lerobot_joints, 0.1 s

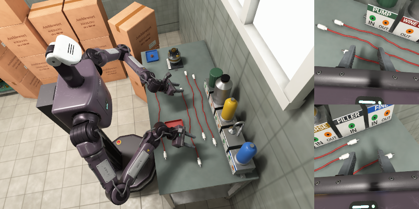R joints 17 47 -49 119 25 -74 -128, 545 -218 133, 76 -22 -62, -30 -95 -3, 47. L joints 37 47 -66 117 -3 -82 -91, 545 162 132, 75 22 -62, 30 -95 3, 48. Torso joints 808. Base. Camera 429 -625 1198, -4 54 -84, 98 -13 -13
{"right_j1.pos": 16.7, "right_j2.pos": 46.9, "right_j3.pos": -48.5, "right_j4.pos": 119.3, "right_j5.pos": 25.4, "right_j6.pos": -73.6, "right_j7.pos": -128.3, "right_grip.pos": 43, "left_j1.pos": 37.3, "left_j2.pos": 46.7, "left_j3.pos": -66.2, "left_j4.pos": 117.3, "left_j5.pos": -3.2, "left_j6.pos": -81.5, "left_j7.pos": -91.3, "left_grip.pos": 43, "t1.pos": 808.1, "forward.pos": 0.0, "left.pos": 0.0, "turn_left.pos": 0.0}

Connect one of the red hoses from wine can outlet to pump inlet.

{"right_j1.pos": 27.5, "right_j2.pos": 47.2, "right_j3.pos": -60.6, "right_j4.pos": 115.6, "right_j5.pos": 32.9, "right_j6.pos": -81.5, "right_j7.pos": -123.3, "right_grip.pos": 43, "left_j1.pos": 38.5, "left_j2.pos": 43.2, "left_j3.pos": -67.2, "left_j4.pos": 113.8, "left_j5.pos": -1.1, "left_j6.pos": -88.1, "left_j7.pos": -88.0, "left_grip.pos": 43, "t1.pos": 808.1, "forward.pos": 0.0, "left.pos": 0.0, "turn_left.pos": 0.0}
